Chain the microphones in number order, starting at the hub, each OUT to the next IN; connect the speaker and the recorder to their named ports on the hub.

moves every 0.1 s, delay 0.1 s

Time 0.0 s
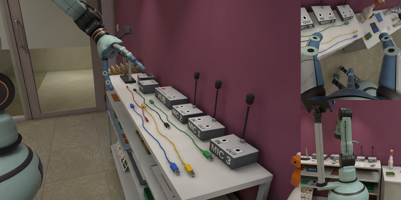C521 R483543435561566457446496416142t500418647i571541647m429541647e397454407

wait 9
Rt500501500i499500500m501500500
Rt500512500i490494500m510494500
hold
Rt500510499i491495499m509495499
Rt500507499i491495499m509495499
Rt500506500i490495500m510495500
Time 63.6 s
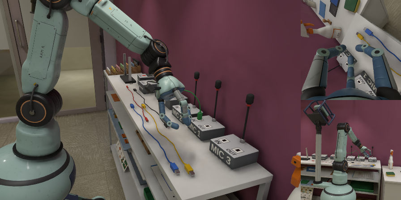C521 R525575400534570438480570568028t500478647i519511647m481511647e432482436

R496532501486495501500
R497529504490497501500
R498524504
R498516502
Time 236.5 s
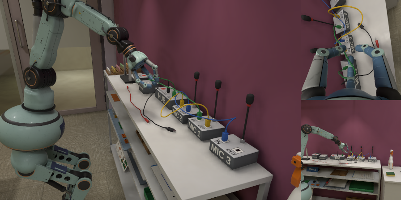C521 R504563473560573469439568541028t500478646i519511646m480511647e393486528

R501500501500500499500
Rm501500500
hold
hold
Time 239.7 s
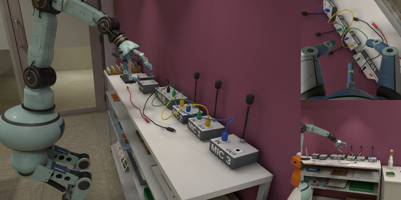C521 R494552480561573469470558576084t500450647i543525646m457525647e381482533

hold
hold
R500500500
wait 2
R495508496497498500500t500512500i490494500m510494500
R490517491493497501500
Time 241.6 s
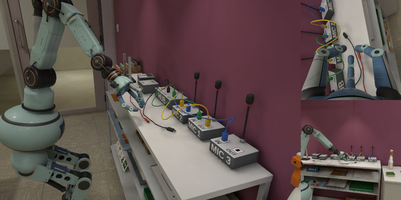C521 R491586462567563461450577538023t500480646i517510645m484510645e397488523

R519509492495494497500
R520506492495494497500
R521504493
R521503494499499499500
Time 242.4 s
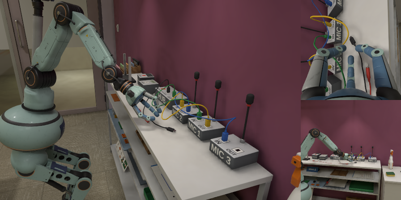C521 R508592456574556463450583525027t500478647i519511646m482511646e410497515

hold
hold
R500510500
R501519499
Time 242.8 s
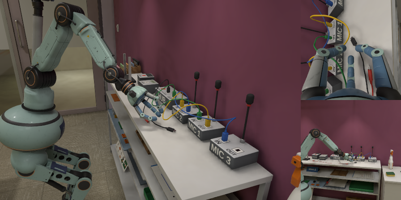C521 R509592455574556463450583525027t500478647i519511646m482511646e410497515

R508517496
R515510493
R520505491500499499500
R520503490
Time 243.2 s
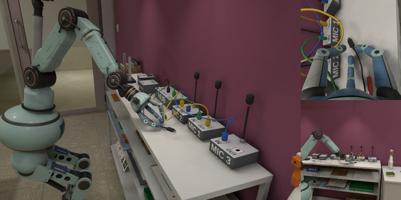C521 R513598453574556463450583525027t500478647i519511646m482511646e415502512

R518504491
R514505494
R509507496
R505508497
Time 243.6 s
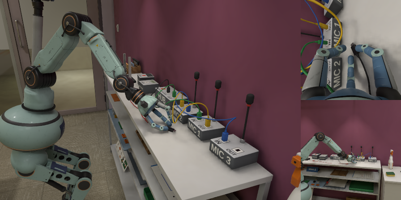C521 R520600450574556463450583525027t500478647i519511646m482511646e420507509

R503505498
R501502500
hold
Ri500502501m499501501
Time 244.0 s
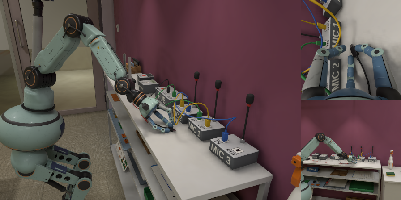C521 R521602449575556463450583525026t500478647i519509646m482510646e421509508

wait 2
Rt500505500i495499501m504499501
R500502500i495499500m504498500
Rt500506500i494498500m505498500
Rt500502499i497499499m503499499
Rt500505498i492497497m507497497
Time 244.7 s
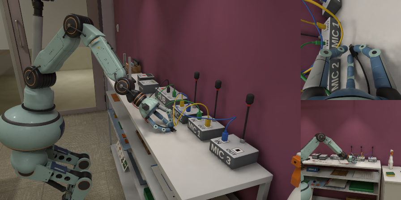C521 R521602449575556463450583525018t500483647i515507647m484508647e422509508

Rt500508496i487495494m512494494
Rt500509496i485494493m514493493
hold
Ri486496493m514496494
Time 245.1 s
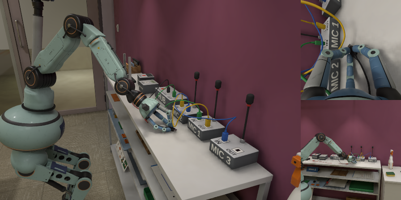C521 R521603449574556463450583525009t500491643i514504646m485504646e422509508

R500501500t500501500
hold
R500501500
Rt500492504i499504501m502504501
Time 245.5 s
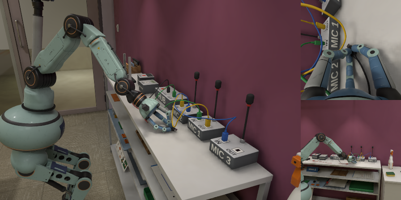C521 R521603449574556463450583525007t500494642i514502646m486503646e422509508

hold
Ri498505501m503504501
R500501500i496505499m504504500
Ri495505499
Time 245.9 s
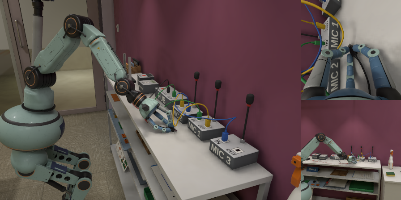C521 R521603449575556463450583525014t500487646i515505647m485506647e422509508

Ri494505499m505504500
R500499500m505504499
R500496500i493505499m506504499
R496492501i493503498
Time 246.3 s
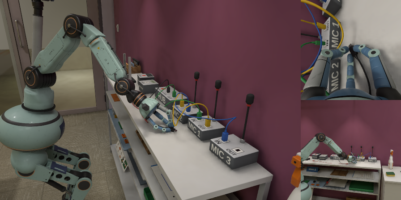C521 R521602449575556463450583525015t500486646i515507648m486508648e422509508

R490490504i493501497
R486489507i492499497m507499497
R483489509m508498497
R483490509i491498496m508497496
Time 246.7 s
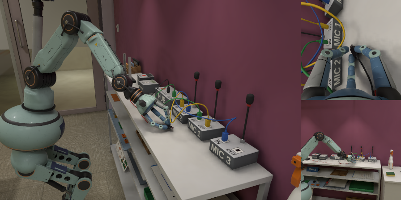C521 R517599451575556463450583525017t500486646i515510648m485511648e418505510

R485492507i491497496m508496496
R491495505i490497496m509496496
R496498502i490497496m509496496
Ri490497496
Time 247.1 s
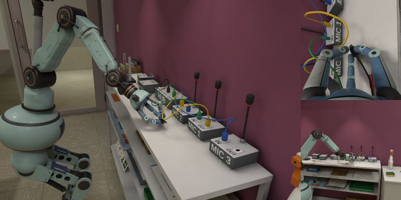C521 R511595454575556463450583525016t500486646i515509648m486509648e414500513

Ri489497495m510497495
Rm511497495
Ri489497495
Ri488497495
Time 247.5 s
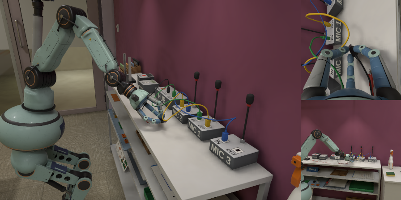C521 R511595454575556463450583525015t500486646i514508647m486507647e413500513

R494498503502502501500m511497495
R484495507505506503500m512497495
R474490513508509505500i487498495
R467486520510511506500m513498495
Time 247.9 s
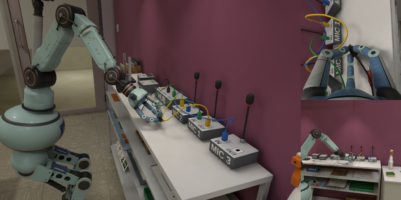C521 R508594455572558462450581530014t500486646i514506647m486507647e411498515

R465483527512512505500
R468481533513512505500i486499494
R474480535513510504500m514498494
R479480537513509503500
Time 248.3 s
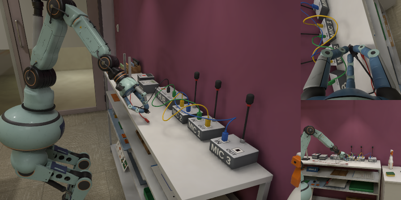C521 R493587467561570462451571551014t500486646i514506647m486507647e398488524

R482482541514508504500i485499494
R486483545515507504500m515498494
R488485549517506504500
R491488549518505505500i484499493
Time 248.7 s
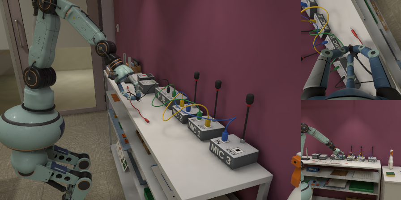C521 R485580484554579470456556570014t500486646i514507647m486507647e385483532

R495490550518504506500m516498494
R497492550518503507500
R497493549518502508500m516498493
R498493548518502509500i483499492
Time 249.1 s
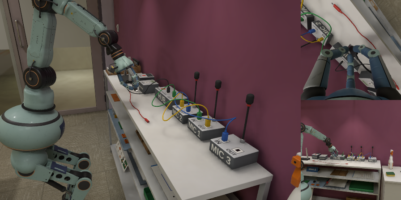C521 R482575506546588489458533585014t500486646i514507647m486507647e379481535

R500495548517501509500m517498492
R502497546517500510500
R504498545517500511500i482499492
R507500543516500512500m517498492
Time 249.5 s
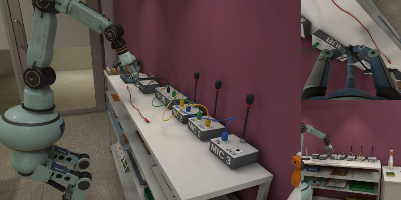C521 R481573527534594511457505590014t500486646i514507647m486507647e381482535

R509502542516500512500m518498492
R511504541515499512500
R512505541515498512500i481499491m518498491
R513506540515498513500
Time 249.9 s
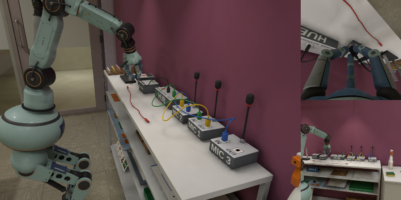C521 R484574546517593532459477588014t500486646i514507647m486507647e392486535

R514507538514498513500
R515507537513498512500i480499491m519498491
R514507533511498510500
R513506526509498507500i480499490
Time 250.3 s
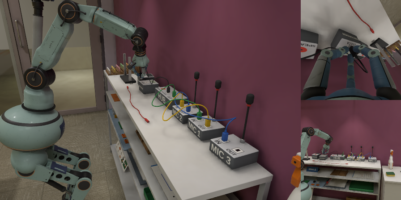C521 R489576564499587550463453580014t500486646i514507647m486507647e408494535

R514505518506498504500
R515505511i479499490
R512504506m520498490
R507502503i479499490
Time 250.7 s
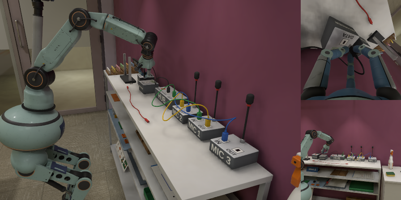C521 R495578572491582557465444575014t500486646i514507647m486507647e418502537

R503500501
Rm521498490
Ri478499489
hold
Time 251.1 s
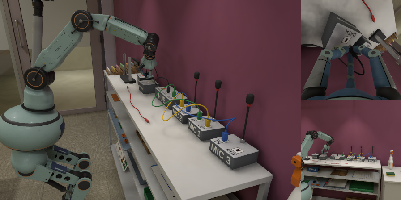C521 R497579573491581557465444575014t500486646i514507647m486507647e420504537

hold
R500505499501501502500i478498489m522497489
R501510497501501503500
R501510497
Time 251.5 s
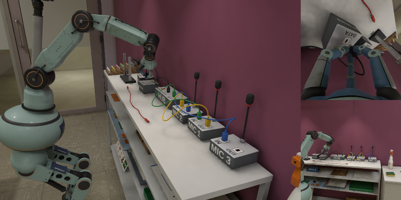C521 R497580573490581558466442574014t500486646i513508647m486507647e420504537

R500506499501500501500m523497489
R500504500i477498489
Ri477498488
hold
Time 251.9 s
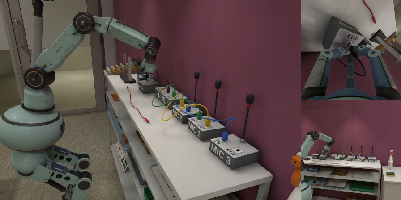C521 R497583572489580559467441574014t500486646i513508647m486507647e422506536

Rm524497488
Ri476497488
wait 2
R499502500
R499503500m525497487
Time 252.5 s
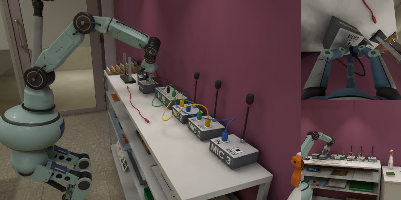C521 R497583572489580559467441574014t500486646i513507647m486507647e422506536

R500504500i475497487
R500504499
R500504500
R500504500
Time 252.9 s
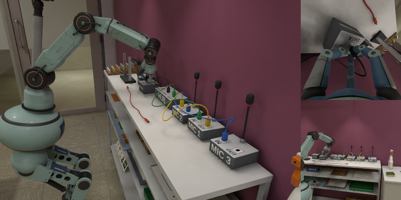C521 R497584572489580559467441574014t500486646i513508647m486508647e422506536

R500504500m526496487
hold
Ri474496486
Rm526495486
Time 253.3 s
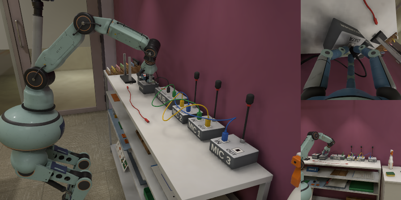C521 R497585572489580559467441574014t500486646i513508647m486508647e422506536

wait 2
Rt500502499i489497495m512496495
R500503501t500508497i487493493m514493493
Rt500514493i480489488m520488488
Rt500516491i475486483m526486483
Rt500510494i476489485m525490484
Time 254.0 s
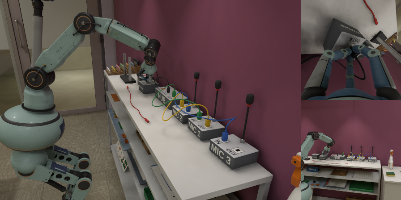C521 R497585572489580559467441574005t500496642i513504646m486502646e422506536

Rt500502499i480493489m521494489
R500503500t500499500i483495491m518496491
R500505500t500500499
R501508501t500501499
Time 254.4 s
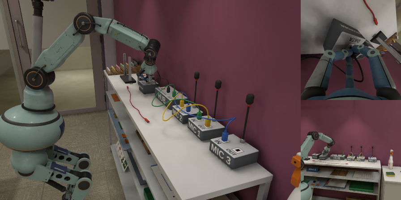C521 R497585572489580559467441574005t500496641i513503646m486502646e422506536

R500509501t500503499i481494490m520495490
R500508502t500504498i479493488m522496488
R500509502t500505498i478493488m524495487
R500509502t500504498m523495487
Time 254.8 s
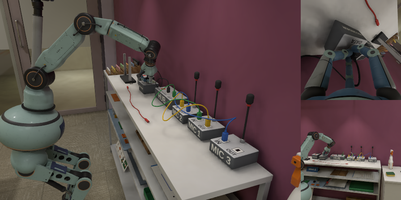C521 R497587571489580559467441574004t500497641i513503645m486500645e423507536

Rm523496488
R500503503i483493490m518495490
Rt500500501i487494493m514497493
Rt500491505i499502500m502504500
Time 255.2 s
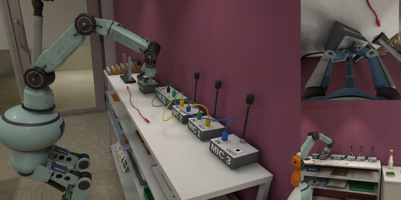C521 R497589572489580559467441574000t500498640i509503644m490500644e424507536

Rt500493504i496500499m505502499
Rt500490506i502503503m499504502
R499499500t500482505i511509502m491509501
R499493499t500483504i513510502m492508501
R500486496t500482504i509506501
